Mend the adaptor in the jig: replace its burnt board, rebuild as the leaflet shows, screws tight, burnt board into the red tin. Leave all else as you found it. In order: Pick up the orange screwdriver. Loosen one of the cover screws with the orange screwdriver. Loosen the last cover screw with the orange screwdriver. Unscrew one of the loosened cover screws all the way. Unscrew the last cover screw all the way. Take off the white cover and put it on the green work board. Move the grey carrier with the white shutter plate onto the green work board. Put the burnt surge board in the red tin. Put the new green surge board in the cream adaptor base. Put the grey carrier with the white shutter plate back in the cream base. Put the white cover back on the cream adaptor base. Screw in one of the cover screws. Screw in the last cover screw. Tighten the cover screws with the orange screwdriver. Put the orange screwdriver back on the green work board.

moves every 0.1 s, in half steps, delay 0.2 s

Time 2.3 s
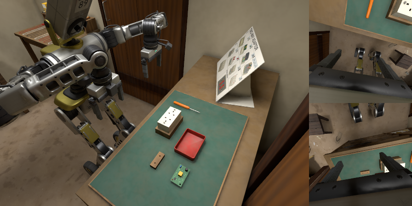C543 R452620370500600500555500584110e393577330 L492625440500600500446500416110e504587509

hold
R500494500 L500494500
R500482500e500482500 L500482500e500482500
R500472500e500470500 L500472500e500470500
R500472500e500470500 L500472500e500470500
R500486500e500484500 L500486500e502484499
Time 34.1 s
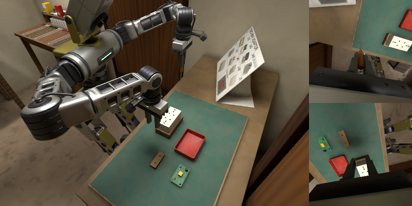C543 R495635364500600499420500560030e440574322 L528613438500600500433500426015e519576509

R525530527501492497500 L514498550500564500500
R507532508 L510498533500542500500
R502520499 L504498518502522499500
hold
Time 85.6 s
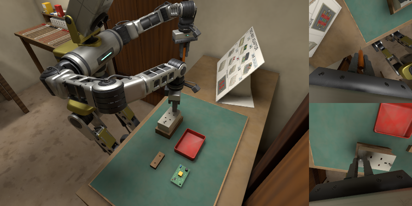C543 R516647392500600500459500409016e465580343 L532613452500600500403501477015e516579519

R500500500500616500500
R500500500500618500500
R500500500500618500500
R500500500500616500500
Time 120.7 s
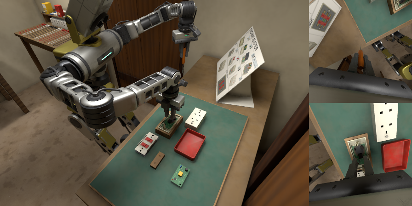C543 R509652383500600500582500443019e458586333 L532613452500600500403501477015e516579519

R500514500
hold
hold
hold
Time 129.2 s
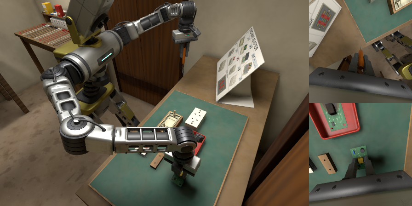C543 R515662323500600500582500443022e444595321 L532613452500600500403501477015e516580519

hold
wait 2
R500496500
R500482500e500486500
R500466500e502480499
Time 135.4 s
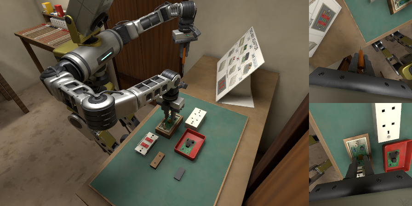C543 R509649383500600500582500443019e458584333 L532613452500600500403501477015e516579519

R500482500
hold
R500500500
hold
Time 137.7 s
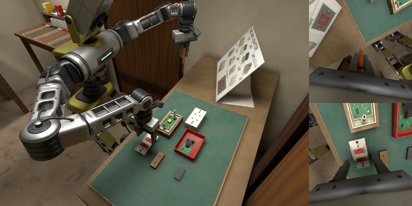C543 R483654358500600500582500443066e428587314 L532613452500600500403501477015e516579519

hold
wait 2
R500516500
R501534502
R501542502
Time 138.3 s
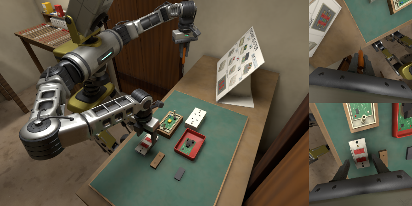C543 R483655358500600500582500443066e428587314 L532613452500600500403501477015e516579519

R500540500
R497532499
R500522500
R500512500
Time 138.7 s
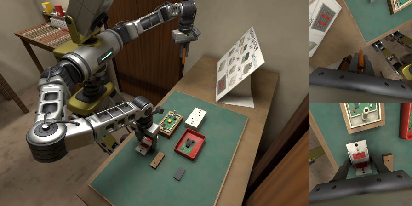C543 R483664358500600500582500443066e429591314 L532613452500600500403501477015e516579519

hold
hold
hold
R500500500500500500460
R500500500500500500460
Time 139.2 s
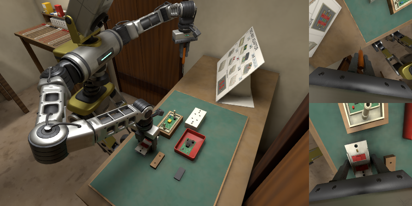C543 R483665358500600500582500443066e429592314 L532613452500600500403501477015e516579519

R500500500500500500460
R500500500500500500490
R500492500500500500490
R500478500500500500490
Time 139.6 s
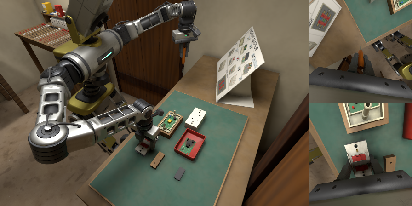C543 R483665358500600500582500443050e429592314 L532613452500600500403501477015e516579519

R500464500
R500458500
R500456500
R500456500
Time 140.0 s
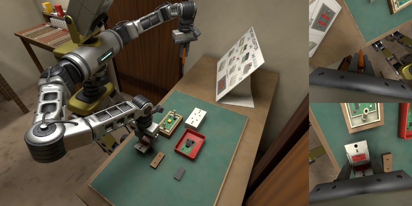C543 R483659358500600500582500443050e428589314 L532613452500600500403501477015e516579519

R500458500
R500458500e499478503
R507458508e506474504
R520458520
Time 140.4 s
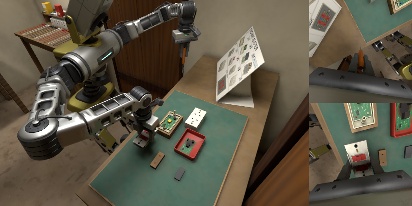C543 R483649358500600500582500443050e427585314 L532613452500600500403501477015e516579519

R539468537
R557486552
R567498563
R571500566
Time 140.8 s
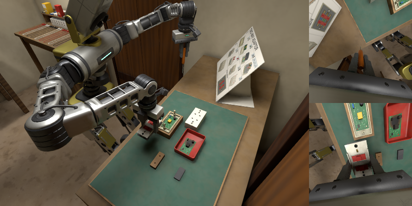C543 R491642366500600500582500443050e437581318 L532613452501600500403501477015e516579519

R568500565
R562502560
R546510545
R523522523
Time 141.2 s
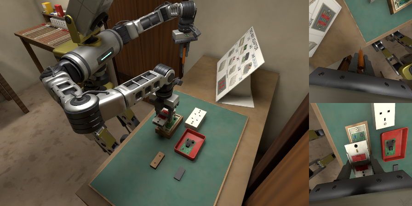C543 R506643380499600500582500443050e454582330 L532613452501600500403501477015e516579519

R508522505e506504506
hold
hold
hold
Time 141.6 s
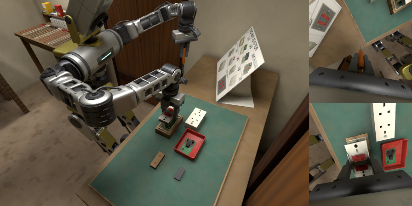C543 R510646383500600500582500443050e458583333 L532613452500600500403501477015e516579519

hold
R500500500
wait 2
R499504498
R497510499
R498512501
R500510500
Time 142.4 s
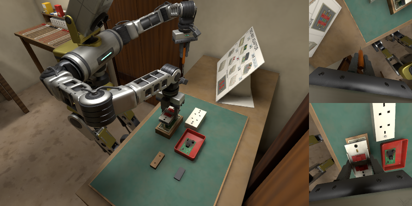C543 R509647383500600500582500443050e458583333 L532613452500600500403501477015e516579519

hold
hold
hold
R500504500
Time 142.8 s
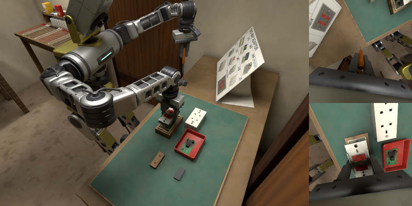C543 R509649383500600500582500443050e458584333 L532613452500600500403501477015e516579519

R500510500
R500518500
R500522500
R500520500
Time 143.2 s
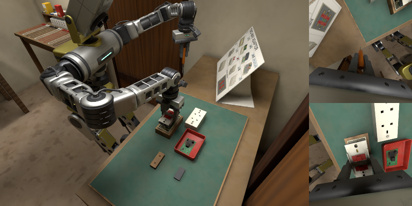C543 R509651383500600500582500443050e458585333 L532613452500600500403501477015e516579519

R500516500
R500510500
hold
hold
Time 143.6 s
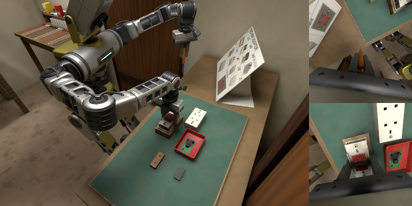C543 R509654383500600500582500443050e458587333 L532613452501600500403501477015e516579519

R500502500500500500521
hold
hold
hold
R500482500
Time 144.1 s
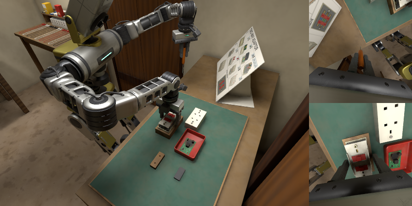C543 R509655383500600500582500443071e458587333 L532613452500600500403501477015e516579519

R500452500
R518440504
R552452509
R584472514
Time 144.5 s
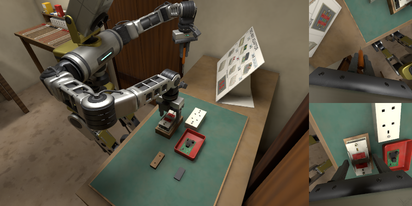C543 R510648383500600500582500443071e458583334 L532613452500600500403501477015e516579519

R602490516
R602504518
R593518517
R571528513
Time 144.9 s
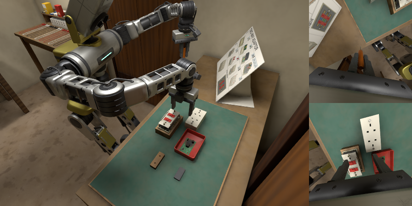C543 R529643386499600500582500443071e470584350 L532613452501600500403501477015e516579519

R536540504
R511536500
R500520500
hold
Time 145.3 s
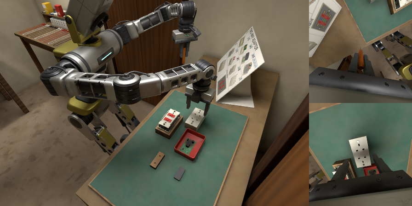C543 R541649388499600500582501443071e475590360 L532613452500600500403501477015e516579519

R500502500500502500500
hold
R500500500
hold
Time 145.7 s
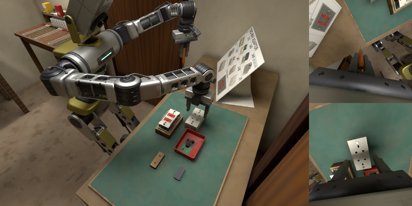C543 R541651388500600500582500442071e475590360 L532613452500600500403501477015e516579519

hold
R502516499
R502532499
R500538500
R500536500
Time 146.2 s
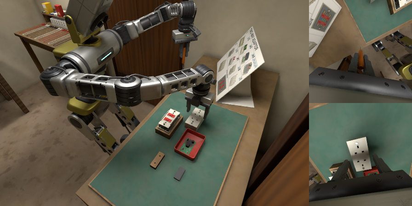C543 R541654388500600500582500442071e475592360 L532613452500600500403501477015e516579519

R500530500
R500522500
R500512500
hold
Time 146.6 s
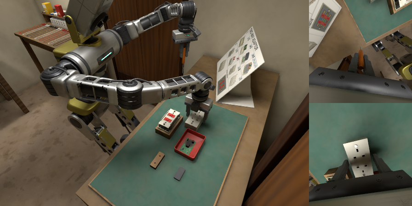C543 R541661388500600500582500442071e475596361 L532613452500600500403501477015e516579519

hold
R500498500500500500460
R500498500500500500460
R500500500500500500460
R500500500500500500490
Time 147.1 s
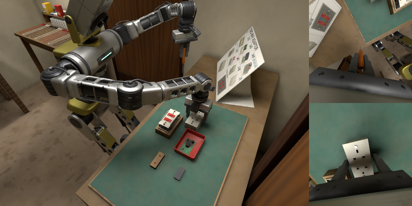C543 R541661388500600500582500442057e475596361 L532613452500600500403501477015e516579519

R500498500500500500490
R500486500500500500490
R500470500
R500460500
R500458500
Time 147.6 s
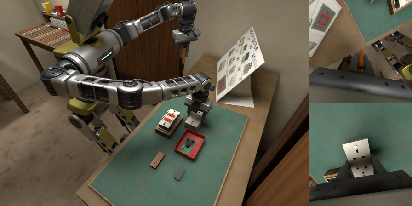C543 R541659388500600500582500442057e475594360 L532613452500600500403501477015e516579519

R500458500
R500458500
R500456500
R496458499
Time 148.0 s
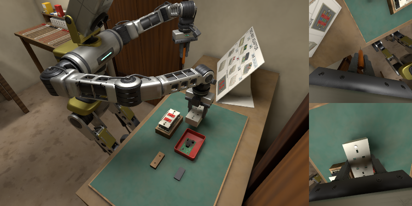C543 R541650388500600500582500442057e475589360 L532613452500600500403501477015e516579519

R475458496
R450462491
R422476484e457466422
R400494483e445476412
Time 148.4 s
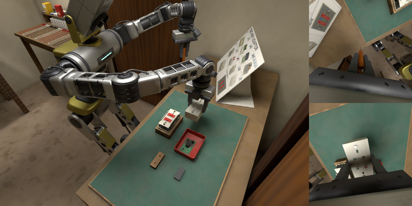C543 R537640387500600500582500442057e471583353 L532613452500600500403500477015e516579519

R394502483501498502500
R403502484
R435514490
R466524495
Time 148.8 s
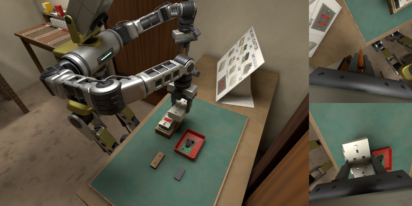C543 R516639384501600500582499443057e459580336 L532613452500600500403500477015e516579519

R487520498
hold
hold
hold
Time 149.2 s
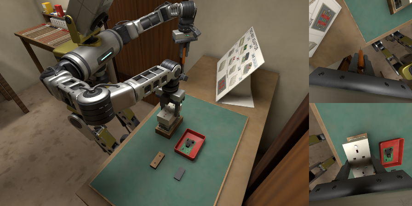C543 R509642383500600500582500443057e457581333 L532613452500600500403500477015e516579519

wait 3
R501506502
R501512502
R502520499
R500526500
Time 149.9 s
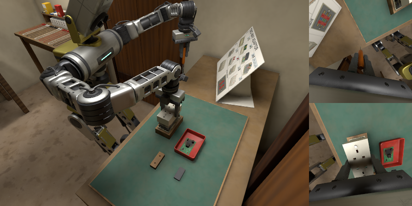C543 R509643383500600500582500443057e457582333 L532613452500600500403501477015e516579519

R500530500
R500532500
R500528500
R500520500
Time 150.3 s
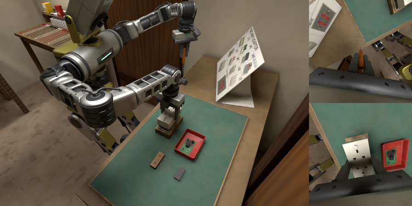C543 R509649383500600500582500443057e458585333 L532613452500600500403501477015e516579519

R500512500
hold
hold
R500500500
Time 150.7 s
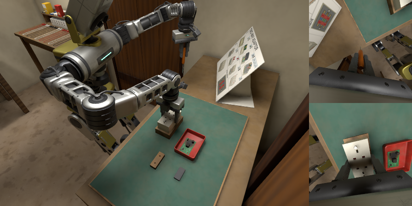C543 R509652383500600500582500443057e458586333 L532613452501600500403501477015e516579519

hold
hold
hold
R500500500500500500515
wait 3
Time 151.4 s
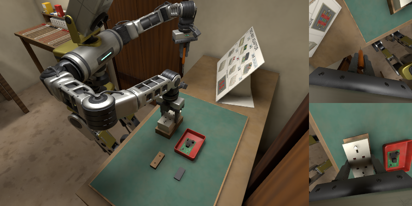C543 R509652383500600500582500443072e458586333 L532613452500600500403501477015e516579519

hold
R500480500
R500454500500496500500
R501452504499470498500
R505464509500436500500
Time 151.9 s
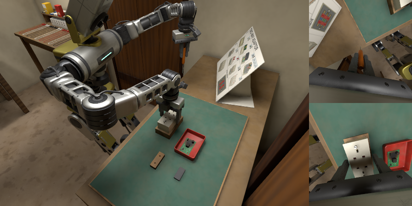C543 R509649383500600500582500443072e458584333 L532613452500600500403501477015e516579519

R509480512500412500500
R509492514500398500500
R509500514500392500500
R509502514500390500500
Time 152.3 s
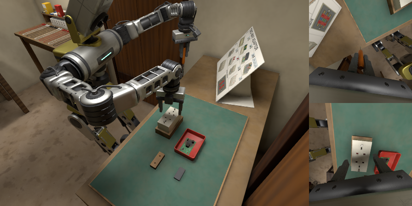C543 R511642385500600500600500493072e459583335 L532613452500600500403501477015e516579519

R509502514500390500500
R510500516500392500500e511500513
R509500514500392500500
R509500514500392500500
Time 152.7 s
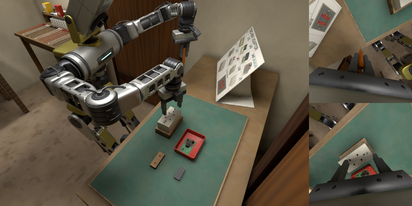C543 R513642388500600500572500569072e462585337 L532613452500600500403501477015e516579519

R509500514500394500500
R509498512500400500500
R508500510500422500500
R506500506500446500500
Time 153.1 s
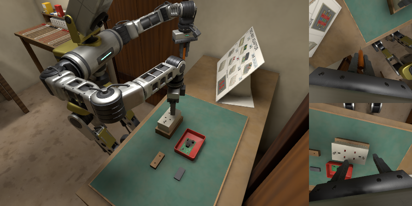C543 R515642391500600500499500600072e464586340 L532613452500600500403501477015e516579519

R501500504500470500500
R501500502
hold
R500500500500500500500
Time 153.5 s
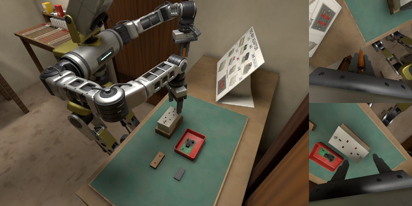C543 R516642392500600500464500593072e465587341 L532613452500600500403501477015e516579519

hold
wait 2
R500508500499500498460
R500518500499500498460
R500518500500500500460
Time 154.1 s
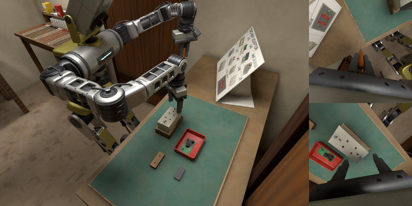C543 R516642392500600500464500593072e465587341 L532613452500600500403501477015e516579519

R500512500500500500479
R500506500
hold
hold
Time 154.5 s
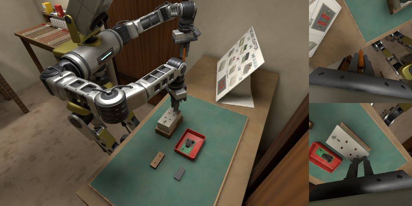C543 R516646392500600500464500593016e465589341 L532613452500600500403501477015e516579519

hold
R500500500500500500484
hold
hold
hold
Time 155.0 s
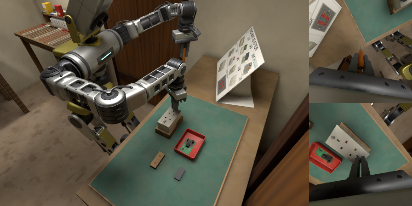C543 R516646392500600500464500593006e465589341 L532613452500600500403501477015e516579519

R500500500500508500500
R500500500500548500500
R500500500500592500500
R500500500500612500500e501492502
R500500500500616500500
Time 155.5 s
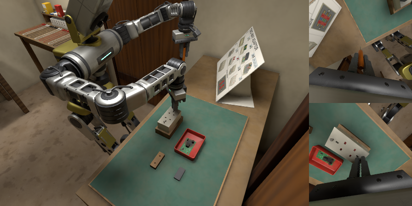C543 R516646392500600500489500599006e465588341 L532613452500600500403501477015e516579519

R500500500500616500500
R500500500500616500500
R500500500500616500500
R500500500500614500500e501488504
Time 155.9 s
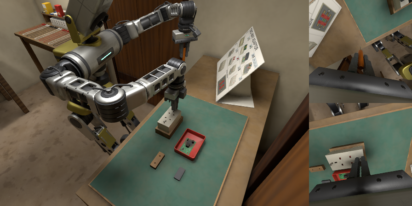C543 R516646392500600500570500571006e465587341 L532613452500600500403501477015e516579519

R500500500500614500500
R500500500500616500500
R500500500500616500500
R500500500500616500500
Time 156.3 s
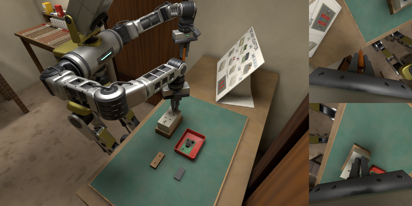C543 R516646392500600500600500491006e465585342 L532613452500600500403501477015e516579519

R500500500500616500500
R500500500500616500500
R498500501500616500500e498486501
R498500501500614500500
